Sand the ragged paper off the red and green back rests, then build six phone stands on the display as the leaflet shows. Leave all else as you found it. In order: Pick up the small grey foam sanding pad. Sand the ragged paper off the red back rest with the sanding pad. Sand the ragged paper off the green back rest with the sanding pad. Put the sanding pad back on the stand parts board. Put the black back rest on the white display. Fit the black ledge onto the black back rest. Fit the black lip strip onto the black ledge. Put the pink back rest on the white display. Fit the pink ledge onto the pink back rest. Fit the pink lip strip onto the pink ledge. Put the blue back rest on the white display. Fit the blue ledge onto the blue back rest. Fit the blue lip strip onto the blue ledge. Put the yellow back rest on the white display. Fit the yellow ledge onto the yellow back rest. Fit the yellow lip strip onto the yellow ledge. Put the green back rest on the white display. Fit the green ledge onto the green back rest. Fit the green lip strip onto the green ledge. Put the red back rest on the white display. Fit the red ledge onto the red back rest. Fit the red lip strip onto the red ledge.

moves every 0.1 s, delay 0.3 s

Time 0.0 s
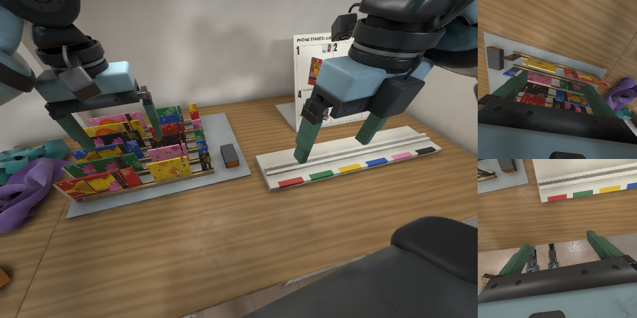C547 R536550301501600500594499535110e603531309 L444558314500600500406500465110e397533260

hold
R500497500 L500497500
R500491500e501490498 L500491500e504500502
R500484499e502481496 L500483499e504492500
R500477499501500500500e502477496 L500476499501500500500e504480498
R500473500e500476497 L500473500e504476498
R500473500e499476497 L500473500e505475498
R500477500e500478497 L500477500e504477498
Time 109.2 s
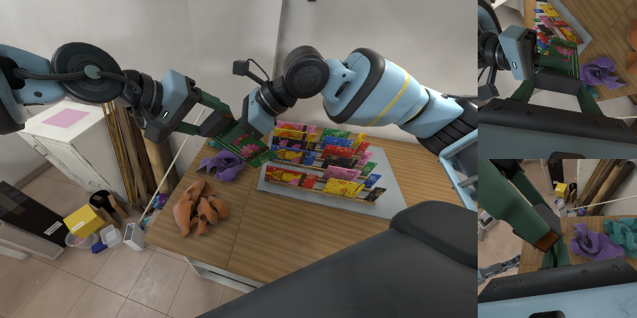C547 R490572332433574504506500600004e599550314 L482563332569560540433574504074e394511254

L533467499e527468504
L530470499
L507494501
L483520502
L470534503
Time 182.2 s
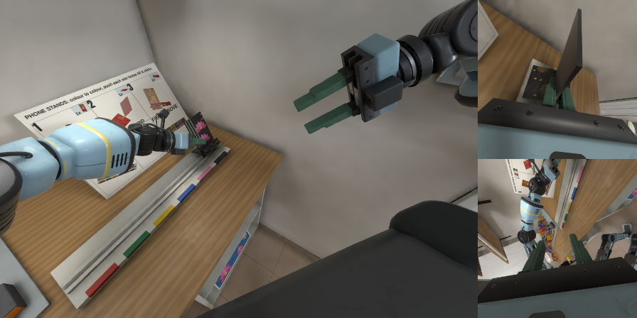C547 R525545314417555493555583508048e633541283 L466611373563553556577459452021e416547274

L492494493
L485487487
L480483483
L480480482
L483473485
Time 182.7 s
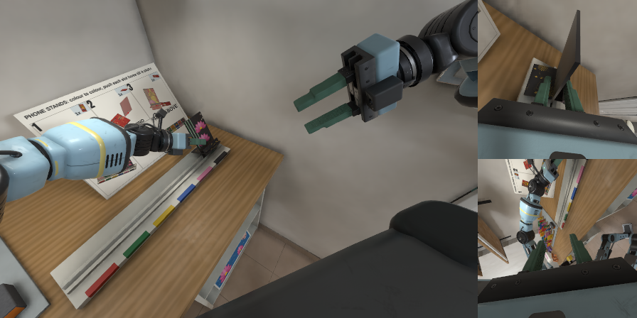C547 R525545314417555493555583508048e633541283 L462608370563553556577459452026e411543272

L488466488
L492458492
L495453495500501500500
L497455497
L499462497501502500500
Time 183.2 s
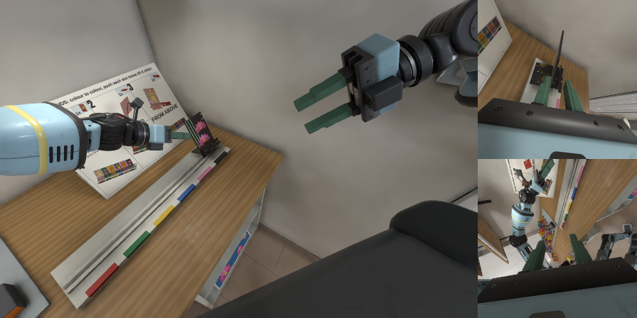C547 R525545314417555493555583508048e633541283 L454591362563553556577459452026e400527265

L501472495503504499500
L503482494504505498500
L502491496
L501497498
hold
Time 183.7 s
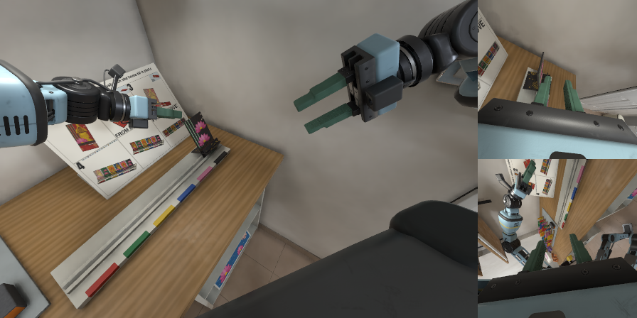C547 R525545314417555493555583508048e633541283 L454573360567550555574460446026e397517260

hold
B500500501
B497502506
B492506517
B487511529
L499498498501500500500 B482515541
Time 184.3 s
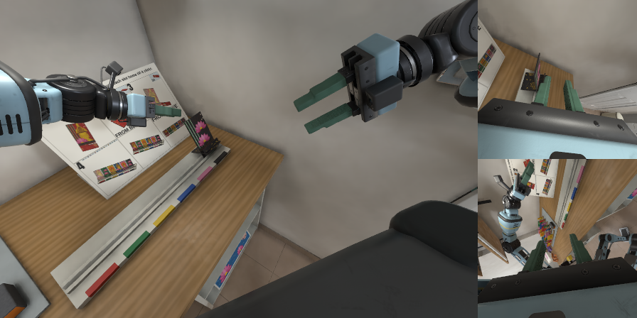C547 R525545314417555493555583508048e633541283 L454572359567550555574460446026e397517259

B477519551
B474521559
B471523566
L500500499 B468525571
B466526574
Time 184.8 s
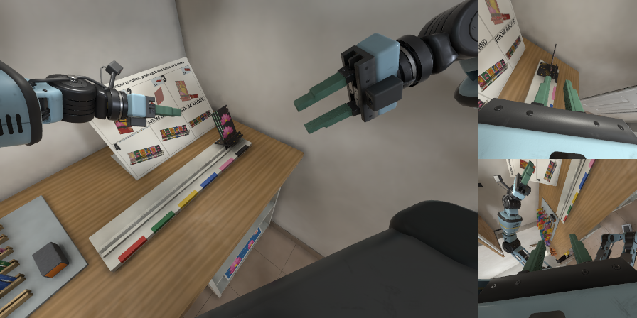C547 R525545314417555492555583508048e630541284 L454572359567550555574460445026e395517255

B466526575
B466525574
B468524571
B470523567
B473521560
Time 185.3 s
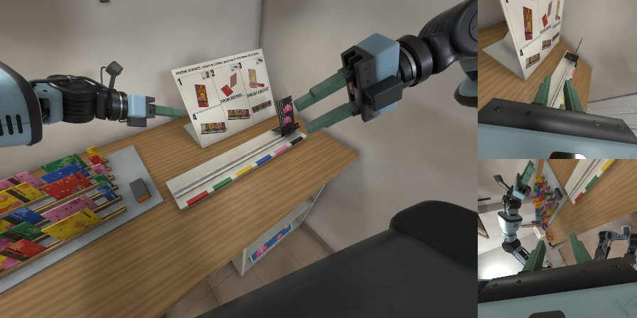C547 R525545314417555492555583508048e630541284 L454572360567549555574460445026e395517255

B477518551
B482515542
B487511531
B492507520
B497503508
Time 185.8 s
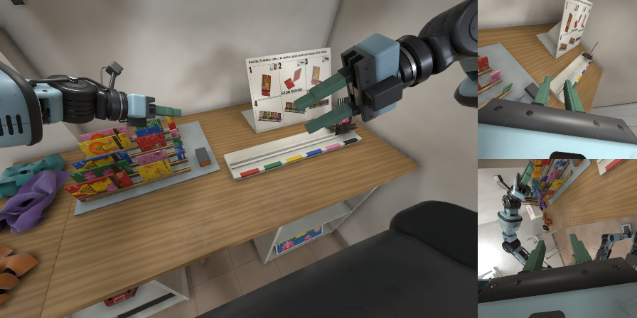C547 R525545314417555493555583508048e632541284 L454572360568549555574460445026e396517258

B503503508
B510508518
B516515533
B522521546
B527526557
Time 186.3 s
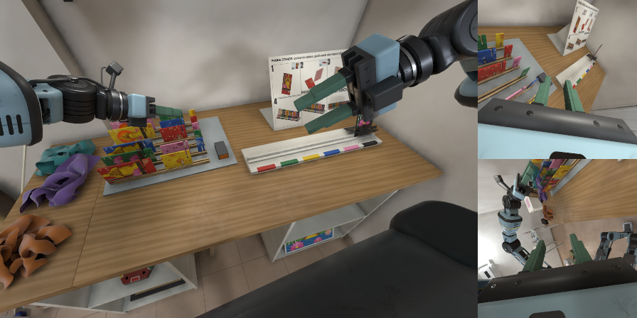C547 R525545314417555493554584508048e630541285 L454572360567550555574461445026e395517259

B530530564
B532533569
B533534572
B533534573
B532532570
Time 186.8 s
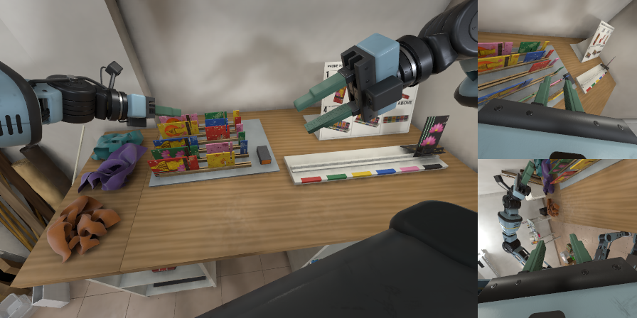C547 R525545314417555493554584508048e628541287 L454572359567550555574460445026e393517257

B530530565
B526526556
B521521546
B516515535
B511509522
